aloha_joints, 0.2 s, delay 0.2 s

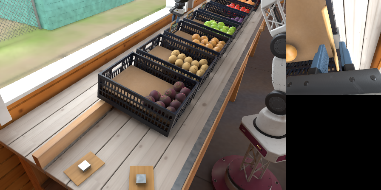R joints 67 16 14 78 5 61 -114, 401 -867 294, 14 -13 -98, 70 -69 19, 26. Camera 1093 799 824, -20 -79 -58, -97 24 0
[1.171, 0.281, 0.252, 1.366, 0.083, 1.065, -1.993, 0.28]

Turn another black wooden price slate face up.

[1.141, 0.227, 0.243, 1.396, 0.062, 1.099, -1.921, 0.70]
